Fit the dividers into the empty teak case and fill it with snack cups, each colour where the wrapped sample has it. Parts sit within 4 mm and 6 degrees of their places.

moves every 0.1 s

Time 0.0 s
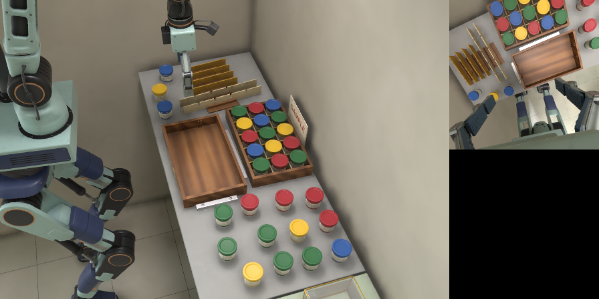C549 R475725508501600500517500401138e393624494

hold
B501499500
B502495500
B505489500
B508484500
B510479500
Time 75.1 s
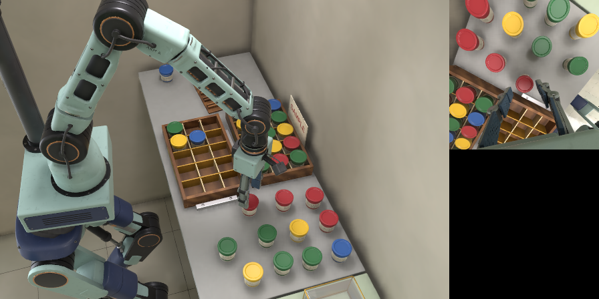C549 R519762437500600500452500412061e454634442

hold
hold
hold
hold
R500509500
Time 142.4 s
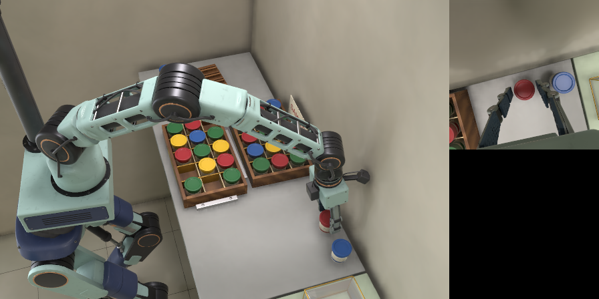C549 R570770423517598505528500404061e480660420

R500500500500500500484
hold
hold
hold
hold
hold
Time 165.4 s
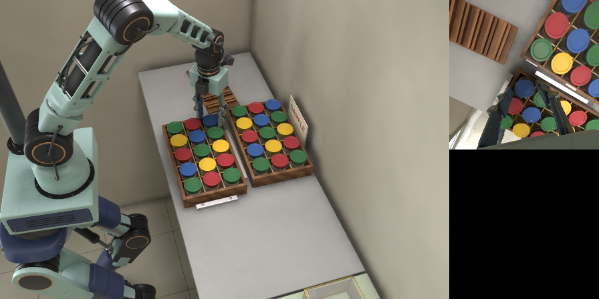C549 R492764512501600501588499452061e451639455

R501463500
R501460500e484488489
R500459500
R500463500
R500472500
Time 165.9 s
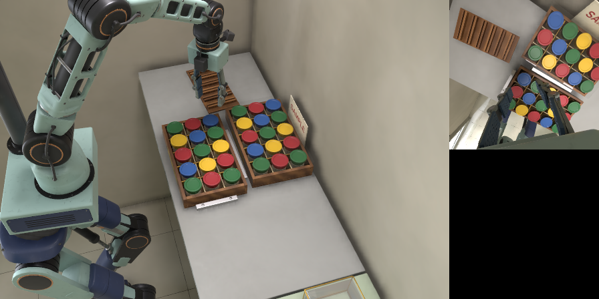C549 R492743512501600501588499452061e441633451

R500482500
hold
R500499500
hold
hold
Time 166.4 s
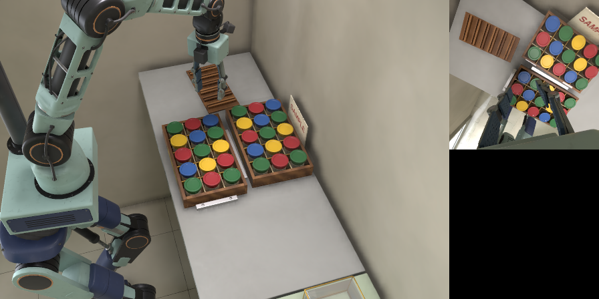C549 R492738512501600501588499452061e439632450

R500500500
hold
hold
hold
hold
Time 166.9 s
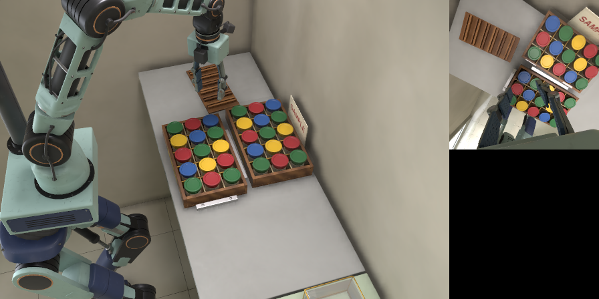C549 R492738512501600501588499452061e440632450

hold
hold
hold
hold
hold
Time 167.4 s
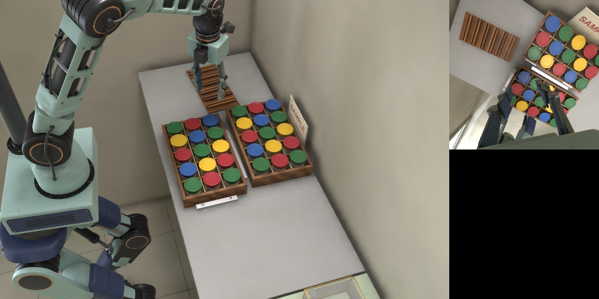C549 R492738512501600501588499452061e440632450

done
